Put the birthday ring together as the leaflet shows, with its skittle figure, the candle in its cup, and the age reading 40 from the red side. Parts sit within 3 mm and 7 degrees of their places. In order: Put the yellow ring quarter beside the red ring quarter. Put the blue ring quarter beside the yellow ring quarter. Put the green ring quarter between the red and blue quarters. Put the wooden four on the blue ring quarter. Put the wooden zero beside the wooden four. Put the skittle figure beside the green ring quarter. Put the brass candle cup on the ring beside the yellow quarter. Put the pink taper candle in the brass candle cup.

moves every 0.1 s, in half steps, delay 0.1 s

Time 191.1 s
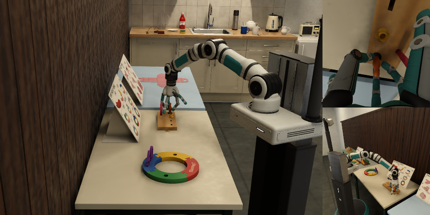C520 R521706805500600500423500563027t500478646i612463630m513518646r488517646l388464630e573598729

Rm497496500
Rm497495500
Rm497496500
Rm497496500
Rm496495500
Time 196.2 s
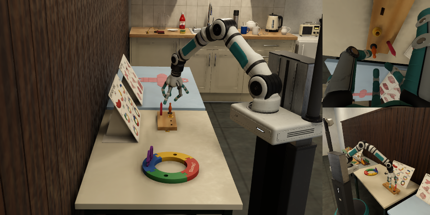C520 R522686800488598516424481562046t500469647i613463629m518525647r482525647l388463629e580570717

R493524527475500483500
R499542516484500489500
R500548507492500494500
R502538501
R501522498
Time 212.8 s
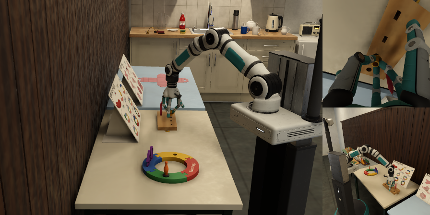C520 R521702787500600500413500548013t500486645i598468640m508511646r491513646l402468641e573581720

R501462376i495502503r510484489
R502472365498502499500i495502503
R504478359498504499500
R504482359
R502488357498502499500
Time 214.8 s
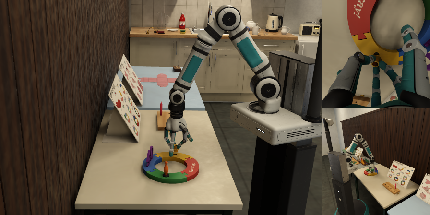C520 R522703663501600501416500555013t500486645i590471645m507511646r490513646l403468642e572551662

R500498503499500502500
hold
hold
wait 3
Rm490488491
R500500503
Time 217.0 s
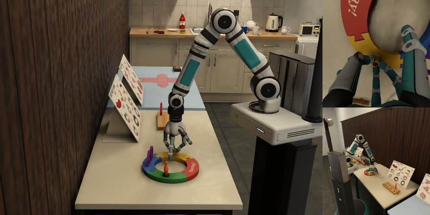C520 R522707663501600501417500555013t500486645i590471645m507511646r490513646l403468642e568554662

hold
hold
R502506501
R502514501
R502514501
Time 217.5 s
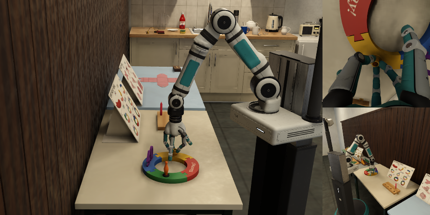C520 R522708663501600501417500555013t500485646i590471645m508511646r491513646l403468642e567554662

R502510501
hold
hold
Rt499514492m492491494r508487492l498500499
Rt500505497m497497498r503495497l499500500
R502498501t500499500m500501500r500501500
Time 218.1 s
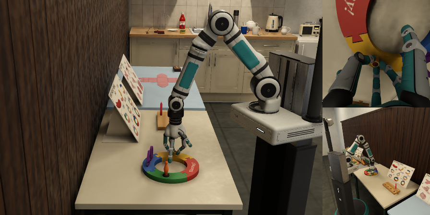C520 R522710663501600501417500555013t500485646i590471645m508511646r491513646l402468642e566556662

hold
Rm500500499r500501500l501500500
R502494501t500500499m500501499l501500501
R502476501t500497500i502499499m502503500r498502500l499499499
R503458507t500492500i509497495m506508500r495506499l495498497
R501442537500500503500t500490501i513496492m507509501r494508500l490497492
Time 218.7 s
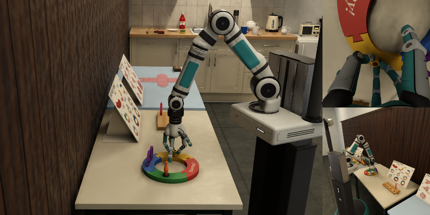C520 R522708663501600501417500555019t500482646i590471645m509513646r490515646l403468642e567555662

R498436572501498506500t500493501i513496492r496505501l490497493
R494444603502498511500i512496491l491497493
R492456619505498518500i510496492l493498494
R491466628510498524500i504498496
R491468628514498525500i504499497l497499497
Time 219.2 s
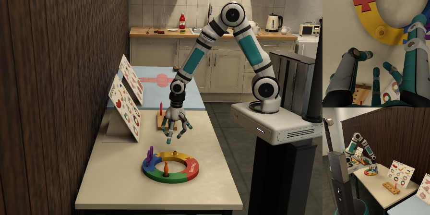C520 R520694684493600502416493554038t500473647i607465635m516522647r484522647l390464632e580547669

R487470627517498524500i504499496
R481470628518500523500
R480474630517500517500l497499497
R482480631516498509500
R483484632515498503500
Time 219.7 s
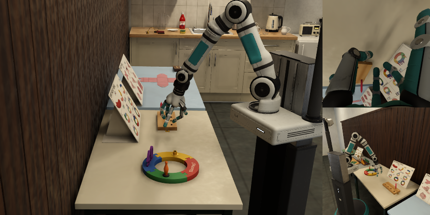C520 R516686718473595515419469551038t500473647i612464629m516522647r484522647l389464631e587545679

R482486634512500501500
R482488634508500496500
R482490634502498490500
R483492629493498483500
R483494622486500478500
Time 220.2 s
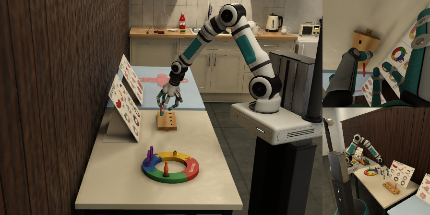C520 R512682754475594521418468547038t500473647i613463629m516522647r484522647l389464631e583552693

R485496609484500477500
R487498596485498480500
R489500590485498482500
R489508585488500486500
R490518581491500489500
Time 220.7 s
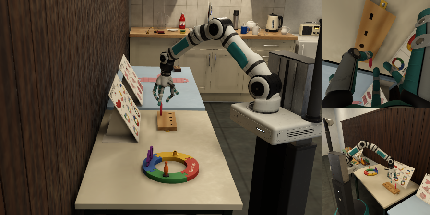C520 R508682782493600507413491549038t500473647i613463629m516522647r484522647l389464631e573571712

R491526572491500491500
R496542544
R499556516
R500550500
R501534498
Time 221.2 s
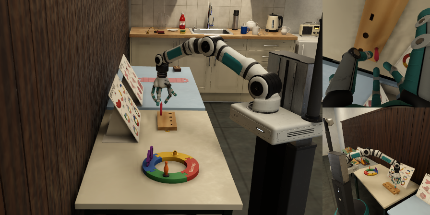C520 R507692797500600499413500549038t500473647i613463629m516522647r484522647l389464631e568593724

R501514498
R501504498500500500500
R501498498
hold
hold
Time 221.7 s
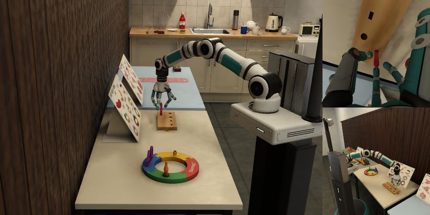C520 R507697797500600500413500549038t500473647i613463629m516522647r484522647l389464631e567596724

hold
hold
R502496497
hold
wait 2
R501512498t500504500m498497500r502497500l498500498
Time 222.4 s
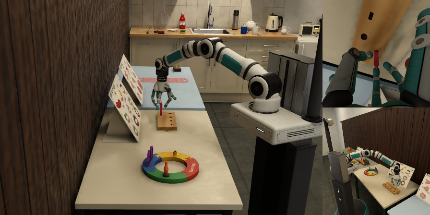C520 R507697796500600500413500549038t500473647i613463629m516522647r484522647l389464631e567595724

R501524498t500506500m497496500r503495500
R501532498t500506500m497496500r503495500
R501530498t500502500r501498500
R501524498t500506497i499500502m497495497r503495497l498499498
R501514498t500502500i500499500m499498500r501498500l497499497
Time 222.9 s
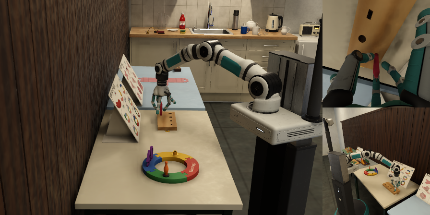C520 R507704796500600500413500549027t500479647i613463629m513518647r487517647l390465632e566599725

R501506498t500503499i499500501m499498499r502498499l498499498
Rt500506497i497501503m497496498r504496498l500499500
R503498500t500499501i501500499m500500501r500501501l497499497
Rl497499497
hold
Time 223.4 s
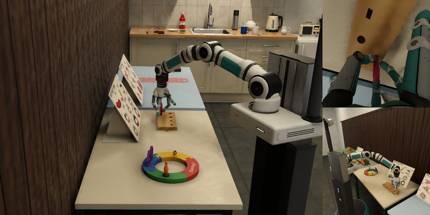C520 R507706796500600500413500549019t500483645i611464631m511515646r490514646l389464631e566600725

Rr499501500
R501498498t500504500m498497500r502497500
Rt500506500m497496500r503495500
Rt500506500m496495500
Rt500506500m496495500r503495500
Rt500506499m496495499r504495499
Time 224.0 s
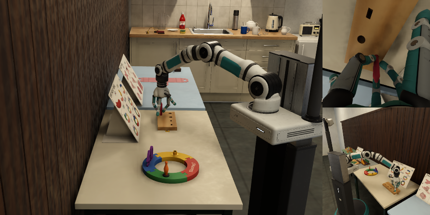C520 R507706796500600500413500549013t500486647i611464631m509513647r491512647l389464631e566600725

Rt500504498m498497498r502497498
Rt500510493i499500501m495493494r506493494l501500500
Rt500515490i496501503m492488491r508489491l503501503
Rt500516489i493502506m491487491r509488491l506502505
R501498498i494502505m491488491l506502504
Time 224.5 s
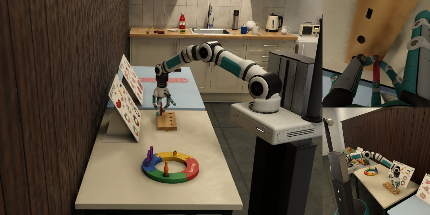C520 R507706796500600500413500549009t500489646i610464632m508511647r492511647l392465634e566600725

R501492498i494502505l505502504
R501478498t500515491i495502504l506502504
R503462495l506502504
R502454490
R505452465i498501501l505502503
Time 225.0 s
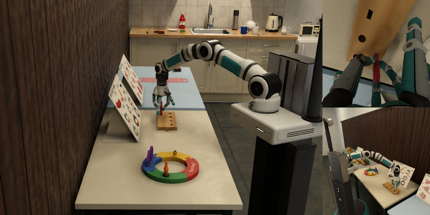C520 R507702796500600500413500549009t500489646i601467639m507511646r492511646l401468640e567597725

R510452429
R514454395l504501502
R517460375500502500500i497501502l503501502
R518468366i495502503l503501501
R519474364498502499500
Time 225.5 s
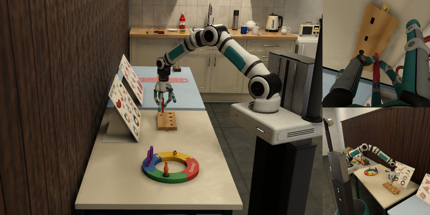C520 R509690776499600501413499549009t500489646i599468641m507510646r492510646l407470643e570575713

R519478364498502499500
R517480363498502499500i498501501l502501501
R517480363498502499500
R515482364498504499500i498500501
R513486363
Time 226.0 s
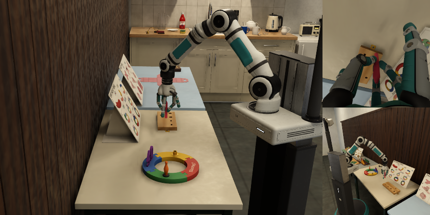C520 R513685740500600501414500551009t500489646i594470643m507510646r492510646l410471645e576556693

R513488363
R513492363497502500500
R513496363
R515502364498502499500
R519504364498502499500
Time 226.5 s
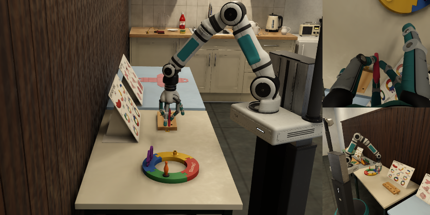C520 R516683703500600500415500553009t500489646i592470644m507510646r492510646l411471645e582547676

R522508367
R524512375499502502500
R522524396
R515538425
R509544455
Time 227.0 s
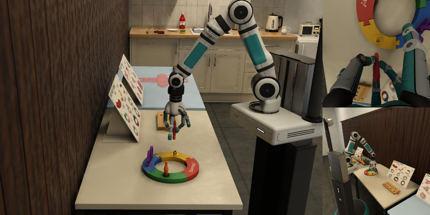C520 R521686670500600501416499555009t500489646i592470644m507510646r492510646l411471645e585544663

R503538482
R500524497
R500510503
hold
hold
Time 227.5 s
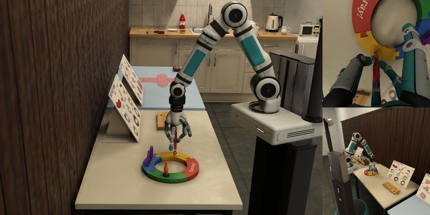C520 R522694664500600500416500555009t500489646i592470644m507510646r492510646l411471645e579547661

hold
hold
hold
R500500503
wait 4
R502498501
hold
hold
R502504501
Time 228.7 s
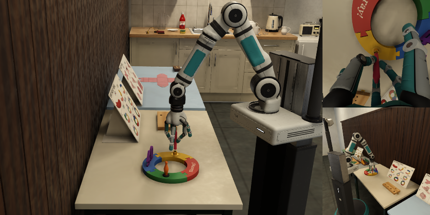C520 R522694664500600500416500555009t500489646i592470644m507510646r492510646l411471645e579547662

R502510501502502501500
R502512501
R502508501
R502508501i499501500m492488492r510488491
R502508501
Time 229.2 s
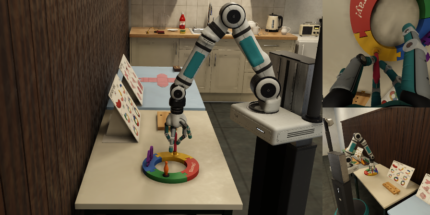C520 R522697664499600501417499555009t500489646i592470644m507510646r492510646l411471645e577548661

hold
Ri498500501r509488491
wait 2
R502508501
R502516501
R502518501
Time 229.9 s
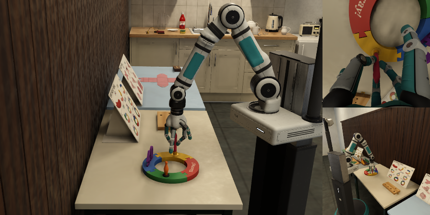C520 R522698664499600501417499555009t500489646i589471645m508510646r492510646l411471645e576549662

R502512501
hold
hold
Rt500511493m493491494r507491493
Rt500504498m498497498r502497498
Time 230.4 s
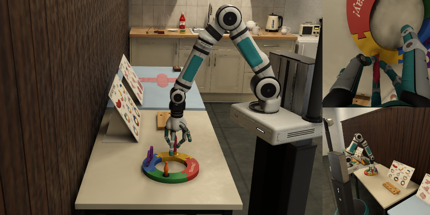C520 R522701664499600501417499555010t500488646i589471645m508511647r492511646l411471645e573550662

R502498501t500499500m500501500r500501500
hold
Rt500499500m501500500r500501500
R502494501m501500500
R502476501t500497499m502502499r498502499
R502454501t500492499i508498496m504506499r496505499l492497496
R502422501t500490500i513496492m505508500r494508500l485495491
R501398496500498503500t500489501i515495491m506509501r493509501l485495491
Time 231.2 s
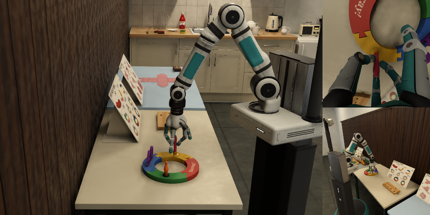C520 R522696664499600501417499555018t500483646i591470645m510513646r490514646l409471644e578548661

R503398471498488513500t500489501i513496491m506509501r493510501l488496491
R505414445498480523500t500491500i511497491m506508500r494508500l490497492
R507438434499478526500i505499496m504505500l496499496
R507460437497480522500
R506476453497488515500i504499497l496499496
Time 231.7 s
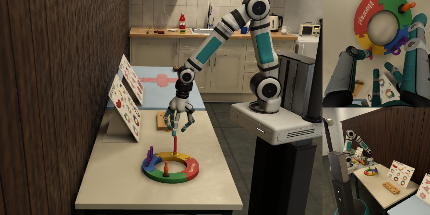C520 R522673654485599500412487545048t500468647i608465634m519526647r481526646l391465633e603538659

R503486471497494508500i504498496
R501492488
R501496498l499499499
hold
hold
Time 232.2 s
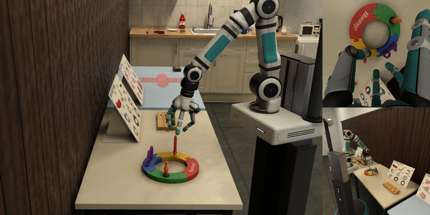C520 R523670647478597497410481540050t500467646i611464631m519526647r480527646l387464629e609537658

hold
hold
hold
hold
hold
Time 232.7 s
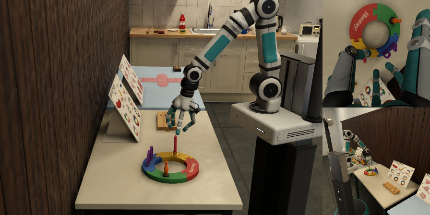C520 R523670647478598497410481540050t500467646i612463630m519526647r480527646l387463629e609537658

hold
hold
hold
hold
hold
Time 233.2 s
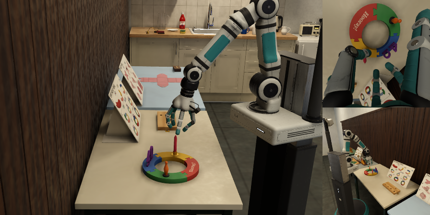C520 R523670647478598497410481540050t500467646i612463630m519526647r480527646l387463629e609537658

done
